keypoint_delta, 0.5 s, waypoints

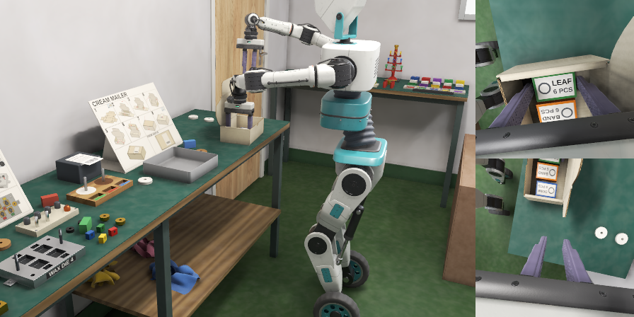R 59 431 2417, -5 99 -13, -94 0 34, 32. L 14 677 2136, 0 100 -1, -94 0 34, 88. Base. Camera 696, 0 34 94, 100 -1 0

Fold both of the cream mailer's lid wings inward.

R494506492 L500462499500500502499500500 B500500500
